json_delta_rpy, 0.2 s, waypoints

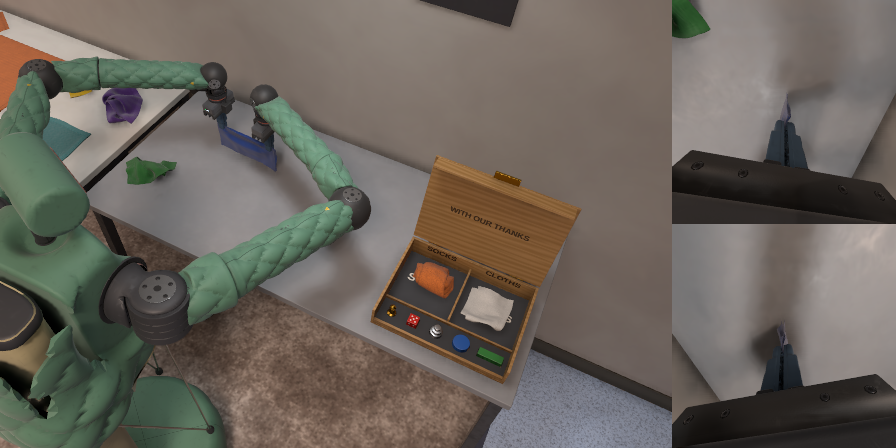R 861 -67 921, 4 -1 -100, -99 13 -5, 2. L 887 133 920, 4 0 -100, 99 -12 4, 2. Base. Camera -353 -814 2258, 58 23 -78, 42 -91 4

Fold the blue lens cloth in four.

{"right": {"position": {"x": -15.0, "y": 1.0, "z": -10.2}, "rotation": {"roll": -0.1, "pitch": -3.9, "yaw": 0.0}, "grip": 0.00}, "left": {"position": {"x": -14.3, "y": 1.7, "z": -9.4}, "rotation": {"roll": -0.8, "pitch": -3.7, "yaw": 0.1}, "grip": 0.00}}
